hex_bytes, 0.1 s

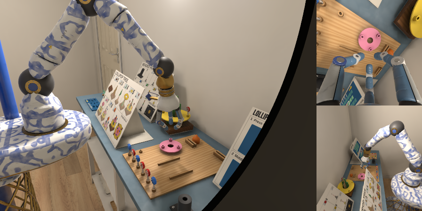R 53 402 799, 14 97 18, 88 -20 43, 28, tips 0 -22 147, 19 11 146, -19 11 147. Base. Camera 1345, 0 37 93, 100 0 0

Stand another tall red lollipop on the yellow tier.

7256DC7E57D38117E9CD4800800800800800800800800800800800800
